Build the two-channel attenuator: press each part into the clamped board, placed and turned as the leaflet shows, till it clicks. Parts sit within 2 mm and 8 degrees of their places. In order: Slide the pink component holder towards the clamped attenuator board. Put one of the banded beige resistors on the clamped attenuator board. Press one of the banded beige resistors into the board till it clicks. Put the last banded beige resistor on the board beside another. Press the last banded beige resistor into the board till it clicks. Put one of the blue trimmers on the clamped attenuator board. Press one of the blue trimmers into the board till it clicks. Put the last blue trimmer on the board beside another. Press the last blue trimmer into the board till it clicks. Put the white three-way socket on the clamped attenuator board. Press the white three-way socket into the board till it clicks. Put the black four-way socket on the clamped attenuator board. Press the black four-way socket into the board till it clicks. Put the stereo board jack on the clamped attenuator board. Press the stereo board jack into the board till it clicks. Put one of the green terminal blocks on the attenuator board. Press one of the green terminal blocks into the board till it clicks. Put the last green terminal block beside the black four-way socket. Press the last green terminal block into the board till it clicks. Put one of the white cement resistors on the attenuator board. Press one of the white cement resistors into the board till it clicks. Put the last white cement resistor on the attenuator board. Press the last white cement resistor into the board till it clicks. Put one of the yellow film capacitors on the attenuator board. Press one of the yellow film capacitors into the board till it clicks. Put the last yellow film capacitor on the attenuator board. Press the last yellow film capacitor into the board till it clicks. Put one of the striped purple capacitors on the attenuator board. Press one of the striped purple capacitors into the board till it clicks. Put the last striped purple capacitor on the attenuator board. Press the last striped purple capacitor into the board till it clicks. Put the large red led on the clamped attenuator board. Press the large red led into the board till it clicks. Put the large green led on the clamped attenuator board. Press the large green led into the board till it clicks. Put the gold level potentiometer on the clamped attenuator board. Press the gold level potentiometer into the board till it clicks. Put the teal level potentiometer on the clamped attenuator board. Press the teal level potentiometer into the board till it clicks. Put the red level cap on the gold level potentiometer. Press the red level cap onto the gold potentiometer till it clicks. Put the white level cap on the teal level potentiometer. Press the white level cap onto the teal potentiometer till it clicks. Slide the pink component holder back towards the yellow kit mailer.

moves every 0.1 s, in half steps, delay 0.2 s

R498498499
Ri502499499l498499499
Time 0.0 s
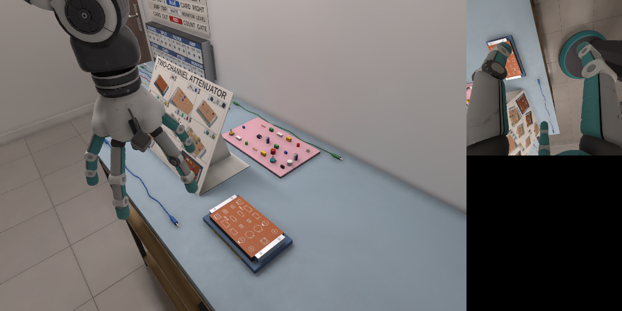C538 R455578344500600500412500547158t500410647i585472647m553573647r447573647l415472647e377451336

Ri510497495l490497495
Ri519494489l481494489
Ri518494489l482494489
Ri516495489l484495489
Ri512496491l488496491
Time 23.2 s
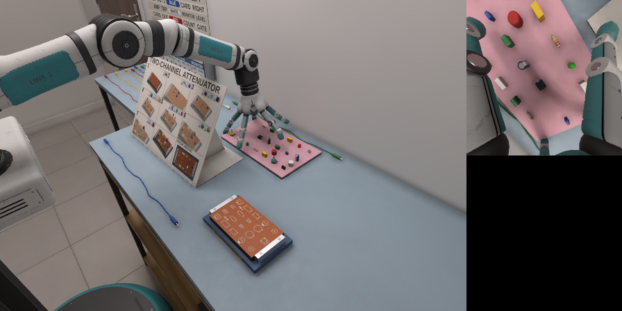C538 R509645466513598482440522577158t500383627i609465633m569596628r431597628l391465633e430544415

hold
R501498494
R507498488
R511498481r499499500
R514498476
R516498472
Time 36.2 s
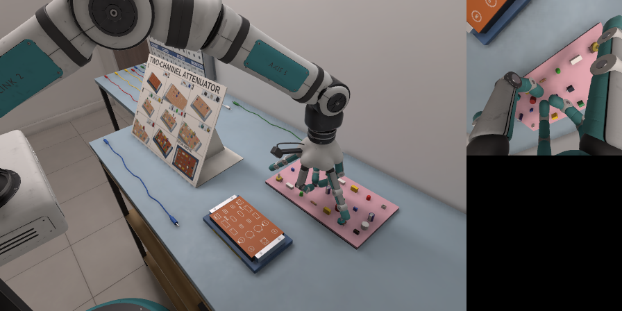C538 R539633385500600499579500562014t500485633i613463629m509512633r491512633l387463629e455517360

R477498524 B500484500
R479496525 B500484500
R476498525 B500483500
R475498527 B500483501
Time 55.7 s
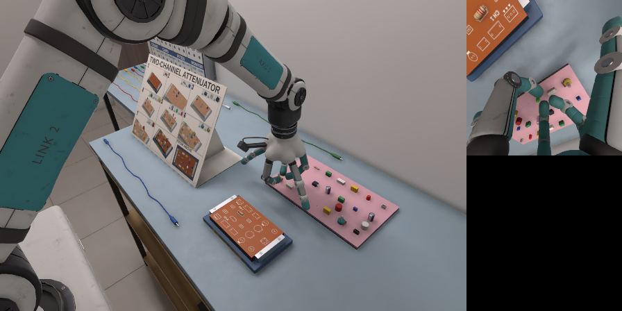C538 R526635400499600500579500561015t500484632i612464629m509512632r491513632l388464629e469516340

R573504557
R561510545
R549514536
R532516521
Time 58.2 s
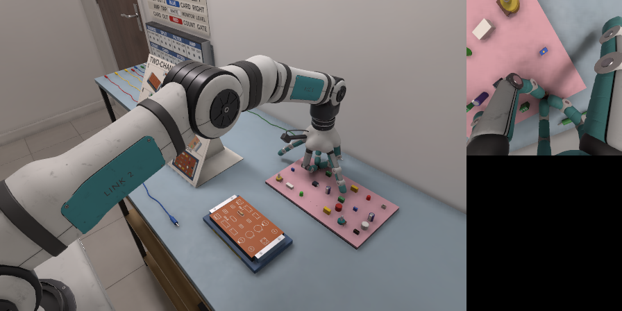C538 R549646418500600500578500563008t500489632i612464629m507510632r493510632l388464629e481550350

Rt500505500m497496500r503496500
Rt500501499m499499499r501499499
Ri497501502l502501502
Ri497501503m499499497r501499497l503501503
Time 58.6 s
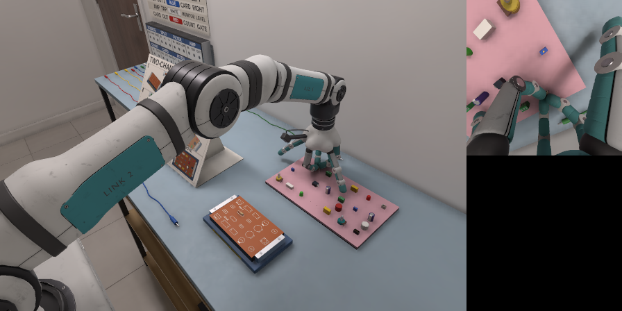C538 R549646418500600500578500563004t500491634i612464629m507508635r493508635l388464629e481550350

Ri497501503l504501504
Rl504501504
Ri497501503
Rl501500501
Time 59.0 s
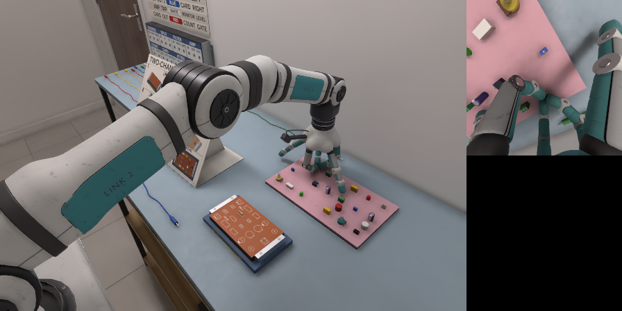C538 R549646418500600500578500563005t500491633i609465632m507509633r493509633l391465632e481550350

R499488497i497501502l499500499
R498472496i499500501
R493460491
R488456488i499500500
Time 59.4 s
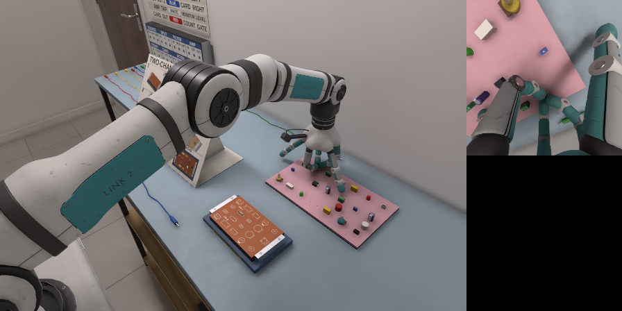C538 R549644418500600500578500563005t500491633i607466635m507509633r493509633l392465634e481548349

R479460481i501500499
R470464476
R461470468i501500500
R453478461i499500501
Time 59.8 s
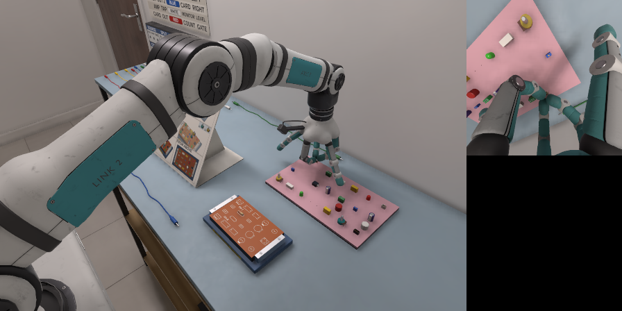C538 R545636415500600500578500563005t500491633i607465634m507509633r493509633l393466635e478536347

R444486453
R435490448i500500499
R424492439i501500499
R412496429i499500500
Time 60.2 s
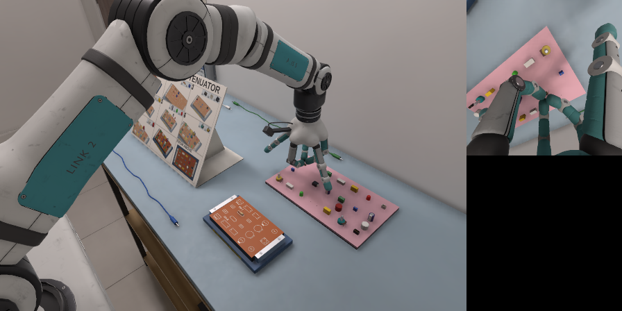C538 R533633405500600500578499562005t500491633i607465635m507509633r493509633l393466635e471519341

R402498422499502502500i499500501
R397498419i499500501
R399498420
R404500423
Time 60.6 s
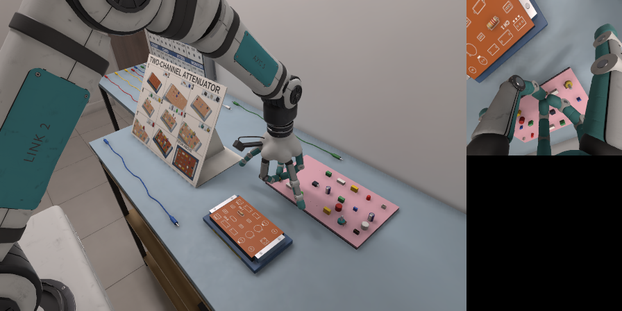C538 R512632389500600500579499562005t500491633i606465635m507509633r493509633l393466635e460503332

R413504430
R426508440
R446514454
R463520469
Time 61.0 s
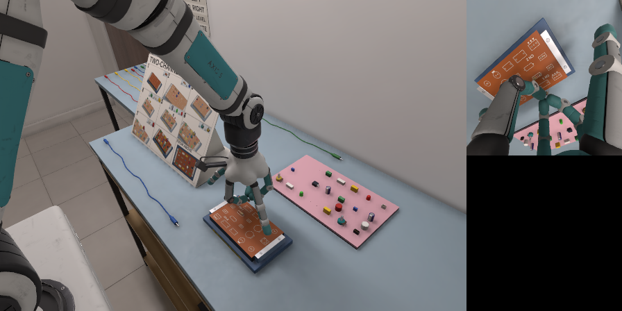C538 R493633374500600500579500562005t500491633i606465635m507509633r493509633l393466635e450493323

R479522481
R492518490
R499512495
hold
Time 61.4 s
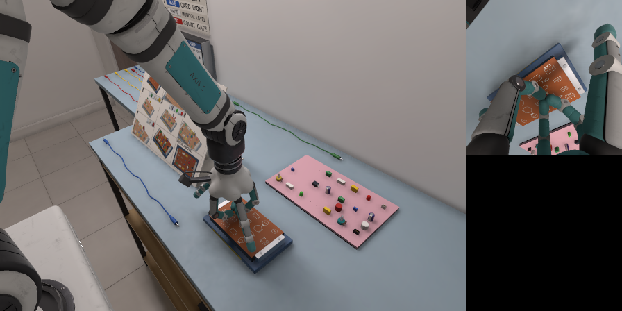C538 R487638370500600500579500562005t500491633i606465635m507509633r493509633l393466635e449493323

hold
R499498497
R501500498
R501502498
R499504497
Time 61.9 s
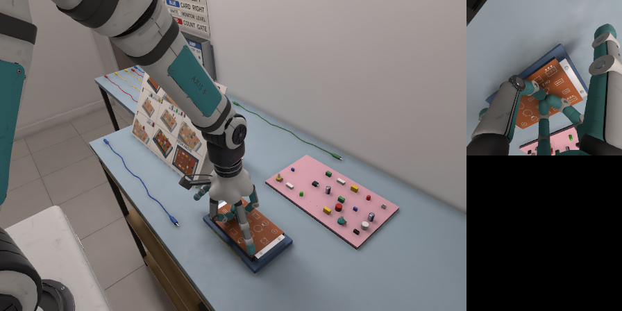C538 R487639370500600500579500562005t500491633i606465635m507509633r493509633l393466635e450494324

R499504497
R499502497
R499502497
hold
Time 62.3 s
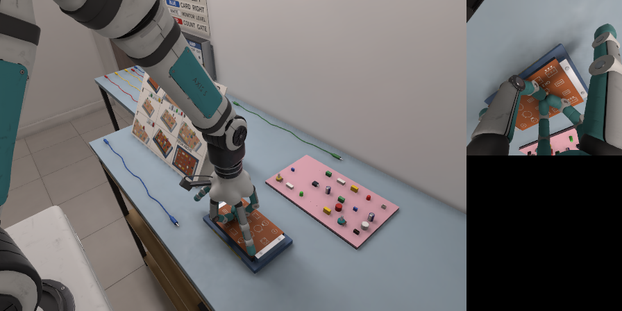C538 R487640370500600500579500562005t500491632i606465635m507509633r493509633l393466635e450494324

hold
R501496498
R501490498
R499492497503500499500
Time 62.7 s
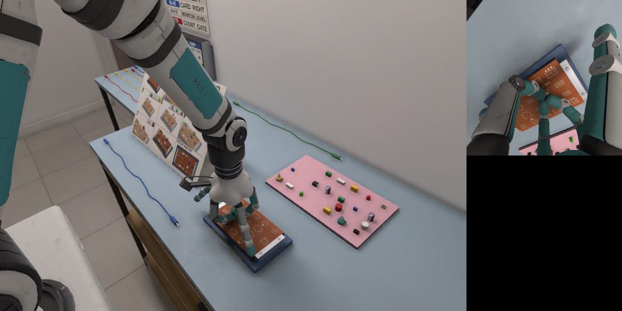C538 R487640370500600500579500562005t500491632i606465635m507509633r493509633l393466635e450494324

hold
hold
hold
R499498497502500497500
